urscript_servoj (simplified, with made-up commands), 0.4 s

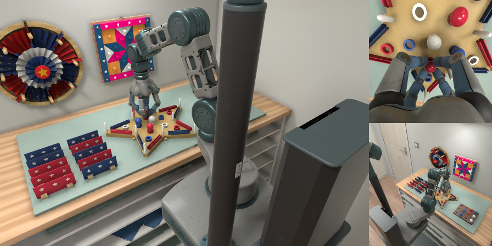R joints 22 -32 18 106 0 56 -42, 581 -2 63, 0 0 -100, 63 78 0, 21, tips 0 -20 156, 19 0 156, 0 20 156, -21 0 156. Torso joints 554. Base. Camera -294 425 630, 68 -49 -55, -59 -81 -1
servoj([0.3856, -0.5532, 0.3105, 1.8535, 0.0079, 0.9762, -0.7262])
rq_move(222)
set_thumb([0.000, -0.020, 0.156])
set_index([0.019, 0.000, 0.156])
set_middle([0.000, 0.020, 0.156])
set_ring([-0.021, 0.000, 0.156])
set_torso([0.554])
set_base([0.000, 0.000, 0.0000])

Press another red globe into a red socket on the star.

servoj([0.3844, -0.5504, 0.3064, 1.8485, 0.0061, 0.9879, -0.7275])
rq_move(228)
set_thumb([0.000, -0.021, 0.156])
set_index([0.021, 0.000, 0.156])
set_middle([0.000, 0.021, 0.156])
set_ring([-0.022, 0.000, 0.156])
set_base([0.000, 0.000, -0.0003])
